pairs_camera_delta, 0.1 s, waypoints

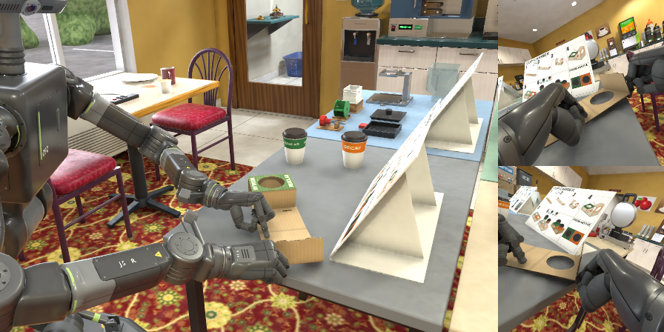R 52 215 895, 44 56 70, 88 -44 -19, 0, tips 21 44 81, 18 47 124, 6 43 75, -10 40 66, -22 39 60. L 39 156 1016, 54 83 -14, -78 55 30, 0, tips 21 -44 80, 18 -47 124, 6 -43 75, -10 -40 66, -23 -39 60. Base. Camera 566, -4 -92 -40

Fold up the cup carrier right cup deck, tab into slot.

R: position x=+0 y=-5 z=+2 rotation rx=-0.1 ry=-0.4 rz=-0.3 thumb thumb_x=+0 thumb_y=+0 thumb_z=+0 index index_x=+0 index_y=+1 index_z=+1 middle middle_x=+0 middle_y=+0 middle_z=+0 ring ring_x=+0 ring_y=+0 ring_z=+0 little little_x=+0 little_y=+0 little_z=+0 | L: position x=+0 y=+6 z=+1 rotation rx=+0.0 ry=-0.6 rz=+0.1 thumb thumb_x=+1 thumb_y=+0 thumb_z=+0 index index_x=+0 index_y=+0 index_z=+0 middle middle_x=+0 middle_y=+0 middle_z=+0 ring ring_x=+0 ring_y=+0 ring_z=+0 little little_x=+0 little_y=+1 little_z=+1 | base forward=+0 left=-1 turn_left=+0.0
